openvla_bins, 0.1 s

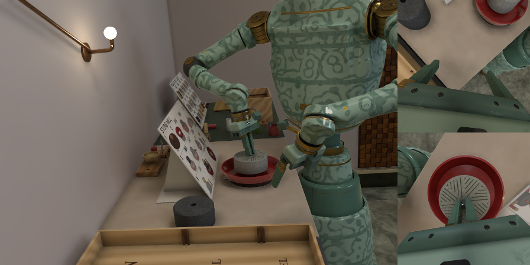R 189 69 1393, 25 96 15, -68 29 -68, 10. L 261 124 1074, -17 73 66, 85 -23 47, 110. Base. Camera 603, -10 -95 -30

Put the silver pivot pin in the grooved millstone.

128 128 128 128 128 128 63 128 128 128 128 128 128 255 128 128 128
